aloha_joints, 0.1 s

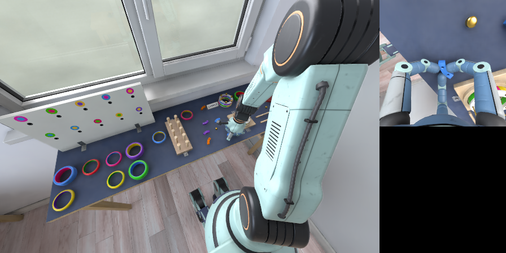R joints 29 19 129 14 23 14, 291 -179 2, -1 1 -100, 56 -83 -1, 14, tips 0 -15 132, 14 8 133, -12 5 131. Torso joints 183. Base. Camera 43 183 640, 51 -22 -83, -39 -92 0
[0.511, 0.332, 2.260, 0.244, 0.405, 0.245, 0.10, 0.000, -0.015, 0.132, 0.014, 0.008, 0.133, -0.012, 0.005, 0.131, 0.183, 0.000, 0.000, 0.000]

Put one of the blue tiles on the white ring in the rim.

[0.511, 0.332, 2.260, 0.244, 0.405, 0.245, 0.00, 0.000, -0.011, 0.129, 0.006, 0.003, 0.128, -0.008, 0.006, 0.129, 0.183, 0.000, 0.000, 0.000]
